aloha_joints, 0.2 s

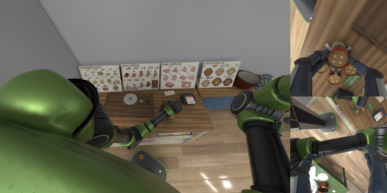R joints -4 76 129 -3 115 2, 274 -203 1500, 0 0 -100, 100 0 0, 126, tips 0 -75 146, 12 74 147, -12 74 147. L joints -23 9 95 -40 -96 -104, 520 108 909, 0 0 -100, 51 86 0, 43, tips 0 30 145, 12 -30 146, -12 -30 147. Torso joints 709. Base. Head 33 54. Camera 96 39 1706, 49 32 -81, 54 -84 0
[-0.406, 0.153, 1.664, -0.693, -1.674, -1.822, 0.34, 0.000, 0.030, 0.145, 0.012, -0.030, 0.146, -0.012, -0.030, 0.147, -0.069, 1.329, 2.255, -0.048, 2.003, 0.033, 1.00, 0.000, -0.075, 0.146, 0.012, 0.074, 0.147, -0.012, 0.074, 0.147, 0.709, 0.000, 0.000, 0.000, 0.576, 0.942]

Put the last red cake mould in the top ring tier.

[-0.406, 0.148, 1.633, -0.690, -1.647, -1.799, 0.22, 0.000, 0.018, 0.142, 0.012, -0.019, 0.144, -0.012, -0.020, 0.145, -0.069, 1.329, 2.255, -0.049, 2.002, 0.033, 1.00, 0.000, -0.075, 0.146, 0.012, 0.074, 0.147, -0.012, 0.074, 0.147, 0.709, 0.000, 0.000, 0.000, 0.575, 0.942]
